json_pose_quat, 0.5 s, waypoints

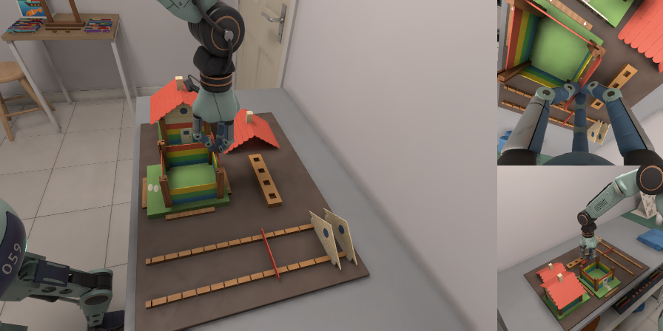R 488 108 940, 0 0 -100, 100 1 0, 0, tips 0 -8 146, 5 4 146, -5 4 146. Base. Camera 409 -334 1320, 25 67 -70, 96 -27 8
{"arm": {"position": [0.488, 0.108, 0.940], "rotation": [0.000, -0.705, -0.709, 0.003], "gripper": 0.000, "thumb": [0.000, -0.008, 0.146], "index": [0.005, 0.004, 0.146], "middle": [-0.005, 0.004, 0.146]}, "base": [0.000, 0.000, 0.000]}

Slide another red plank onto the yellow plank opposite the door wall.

{"arm": {"position": [0.488, 0.108, 0.932], "gripper": 0.030, "thumb": [0.000, 0.016, 0.130], "index": [-0.022, -0.013, 0.120], "middle": [0.024, -0.014, 0.120]}}
